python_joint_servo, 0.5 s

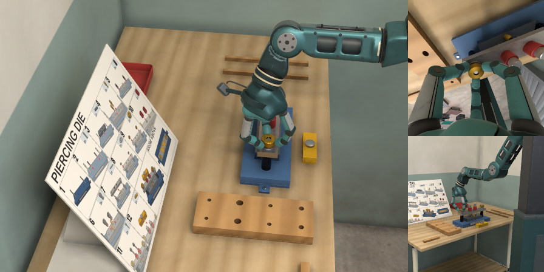R joints -29 27 62 21 -68 134, 478 247 912, -7 -16 -98, -32 -93 18, 27, tips 0 -22 151, 19 11 152, -19 11 151. Torso joints 845. Base. Camera -71 1180 1849, 46 -60 -66, -79 -62 0
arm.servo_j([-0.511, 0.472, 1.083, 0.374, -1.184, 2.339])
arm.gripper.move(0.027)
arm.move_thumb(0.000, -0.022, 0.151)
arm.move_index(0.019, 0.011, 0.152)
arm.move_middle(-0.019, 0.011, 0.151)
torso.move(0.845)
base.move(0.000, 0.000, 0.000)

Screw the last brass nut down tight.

arm.servo_j([-0.502, 0.535, 0.983, 0.518, -1.490, 1.604])
arm.gripper.move(0.040)
arm.move_thumb(0.000, -0.031, 0.151)
arm.move_index(0.027, 0.015, 0.151)
arm.move_middle(-0.026, 0.014, 0.152)
